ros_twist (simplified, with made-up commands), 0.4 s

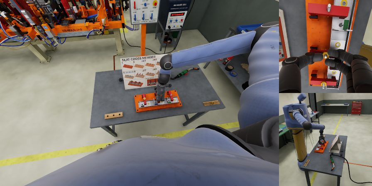R 535 -235 76, 0 0 -100, -100 -1 0, 6, tips 0 -17 159, 15 14 160, -15 9 159. Base. Head -8 58. Camera 125 -17 843, 52 -7 -85, -14 -99 0

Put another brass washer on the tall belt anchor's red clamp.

twist: {linear: {x: 0.000, y: 0.000, z: 0.000}, angular: {x: 0.00, y: 0.00, z: 0.00}}
gripper: {position: 0.008}
thumb: {thumb_x: 0.000, thumb_y: -0.013, thumb_z: 0.005}
index: {index_x: 0.000, index_y: 0.017, index_z: 0.006}
middle: {middle_x: 0.000, middle_y: 0.005, middle_z: -0.001}
cmd_vel: {linear: {x: 0.000, y: 0.000}, angular: {z: 0.000}}
head: {pan: 0.00, tilt: 0.00}
